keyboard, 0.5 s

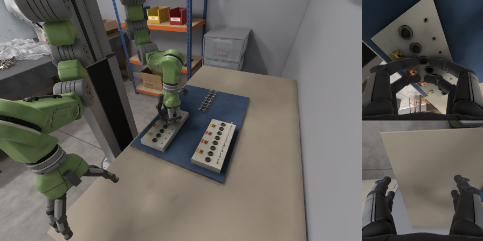R -249 425 185, 16 98 -8, 45 0 90, 126, tips 18 -74 147, 18 74 147, -18 74 147, -18 -74 147. L -75 481 556, -14 98 -10, 56 0 -83, 19, tips 18 18 130, 18 -16 131, -18 -11 128, -18 10 128. Base. Camera 516, -2 66 75, 100 3 0

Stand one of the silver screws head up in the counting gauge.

L> d4 r6 w4 e1 z3 thumb 0 -1 0 index 0 -2 0 middle 0 -1 0 ring 0 1 0
